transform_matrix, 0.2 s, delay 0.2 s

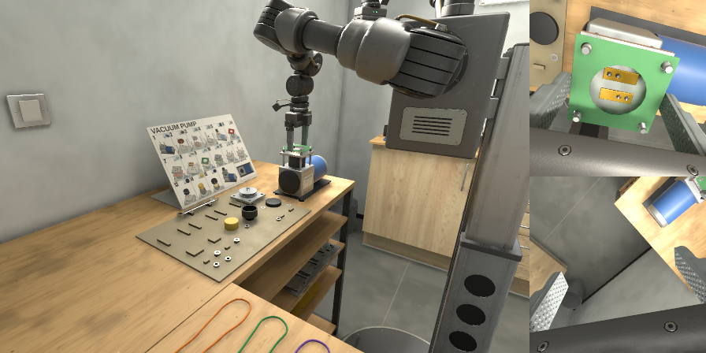R 338 -302 532, 0 0 -100, 53 85 1, 110. L 475 -46 191, 0 -1 -100, -3 -100 1, 91. Base. Camera -9 886 444, 53 -78 -34, -83 -56 0
right matrix: -0.849 0.529 0.004 0.338 0.529 0.849 0.005 -0.302 -0.001 0.006 -1.000 0.532; gripper: 0.110
left matrix: 0.999 -0.032 0.005 0.475 -0.032 -0.999 -0.006 -0.046 0.005 0.006 -1.000 0.191; gripper: 0.091
base: 0.000 0.000 0.000

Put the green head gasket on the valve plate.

right matrix: -0.849 0.529 0.004 0.338 0.529 0.849 0.004 -0.302 -0.001 0.006 -1.000 0.532
left matrix: 0.999 -0.032 0.005 0.475 -0.032 -0.999 -0.006 -0.045 0.005 0.006 -1.000 0.180; gripper: 0.087
